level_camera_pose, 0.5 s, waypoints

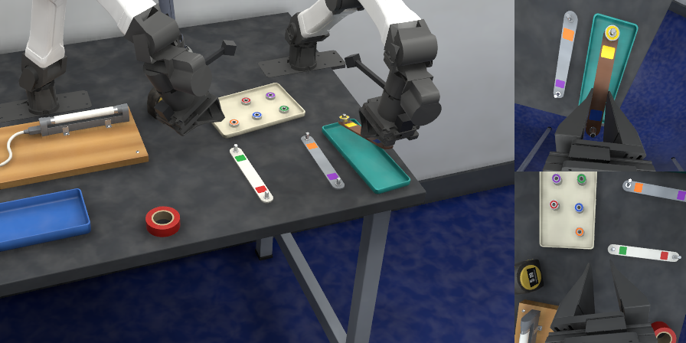R -55 976 1389, 37 90 23, 65 -8 -75, 32. L 250 992 1362, -10 99 13, 90 4 44, 24. Camera 1066, 2 63 78, 100 -3 0
R486744597537590523565492425032 L563748591490599513590504544024

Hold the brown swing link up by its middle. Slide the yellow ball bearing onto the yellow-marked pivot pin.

R486744597537590523566492426031 L563752590489598516590503543015
